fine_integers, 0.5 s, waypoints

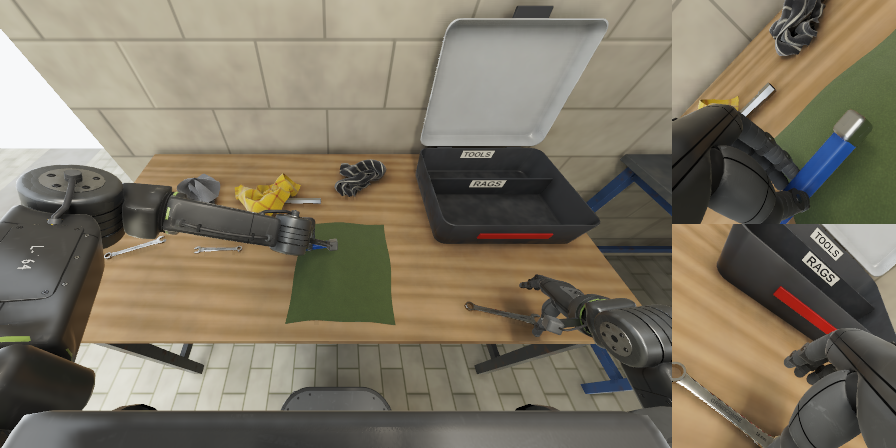R 306 -405 103, 0 0 -100, 97 -24 0, 81, tips 13 -10 103, 18 89 104, 3 90 105, -11 90 102, -24 88 86. L 491 69 62, 0 0 -100, -100 2 0, 10, tips 14 -26 104, 16 -49 106, 4 -48 105, -10 -44 102, -24 -44 92. Base. Head 0 52. Camera 128 -1 612, 61 0 -79, 0 -100 0
30632,-40499,10262,24713,19341,-45,8060,1256,-1037,10329,1774,8901,10426,331,8964,10527,-1054,8993,10217,-2367,8786,8575,49136,6853,6178,21964,-22456,6,979,1352,-2639,10412,1645,-4924,10596,358,-4832,10505,-1000,-4394,10175,-2367,-4398,9158,0,0,0,3,9068

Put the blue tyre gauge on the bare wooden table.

30627,-40538,10242,24716,19345,-35,8060,1252,-1034,10330,1776,8898,10428,330,8961,10529,-1056,8989,10218,-2368,8783,8577,50852,-1467,3938,22163,-22283,51,0,1440,-5541,9020,1657,-2839,9602,393,-4050,10167,-979,-4226,10108,-2348,-4474,9157,-3,-2,2,8,9066
